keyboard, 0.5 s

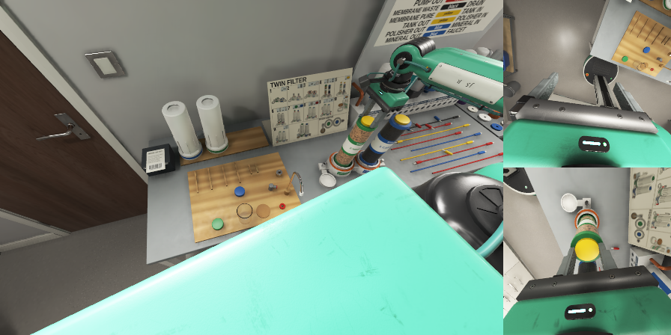R 407 456 502, 1 100 0, -24 0 97, 44. L -420 203 119, 0 100 0, 90 0 43, 110. Base. Head -25 57. Camera 751, 0 83 55, 100 0 0

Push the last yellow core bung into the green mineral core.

R> d1 r13 w2 x9 L> d1 w2
